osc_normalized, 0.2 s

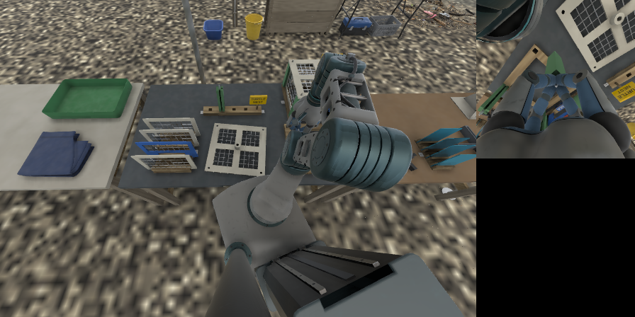R 277 -221 1006, 0 0 -100, 94 -33 0, 3, tips 0 -10 156, 11 0 156, 0 12 157, -11 0 155. Base. Camera -2 141 1534, 41 -15 -90, -34 -94 0

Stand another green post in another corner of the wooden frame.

[-0.121, -0.032, -0.004, 0.000, 0.000, 0.000, 1.00, 0.000, 0.000, 0.000, 0.000, 0.000, 0.000, 0.000, 0.000, 0.000, 0.000, 0.000, 0.000, 0.000, 0.000, 0.000]
